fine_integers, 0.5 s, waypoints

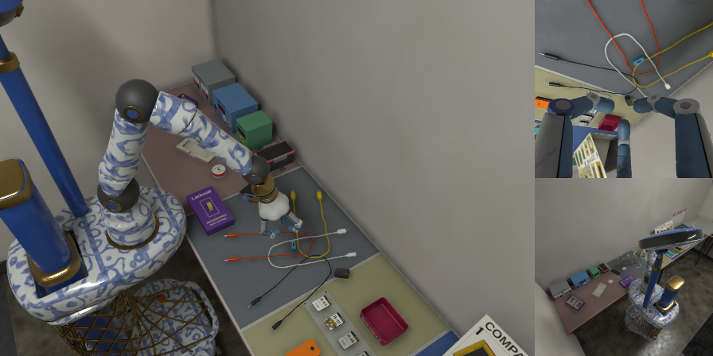R 440 -265 181, 26 -20 -94, 96 4 26, 29, tips 0 -23 133, 19 11 133, -19 11 133. Base. Camera 18 -869 1180, 35 59 -73, 86 -51 0
44027,-26523,18116,19736,19949,584,2871,0,-2270,13264,1904,1138,13273,-1903,1138,13274,0,0,0

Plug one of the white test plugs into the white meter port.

61936,-25827,10510,20270,21458,857,2891,0,-2240,13287,1891,1087,13234,-1890,1087,13234,17,-6,-3
